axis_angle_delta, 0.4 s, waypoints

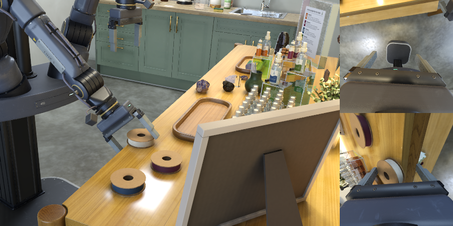R 672 -131 899, 65 24 -72, -67 -26 -69, 110. L 439 75 1112, 0 0 -100, 0 -100 0, 110. Camera 1226 -838 1395, -50 77 -40, 82 57 6

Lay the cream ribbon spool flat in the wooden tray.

right position: -0.9 -0.4 -0.2; rotation: -0.04 0.46 0.89 0.6
left position: 0.0 0.0 0.0; rotation: -0.18 -0.98 0.05 0.1
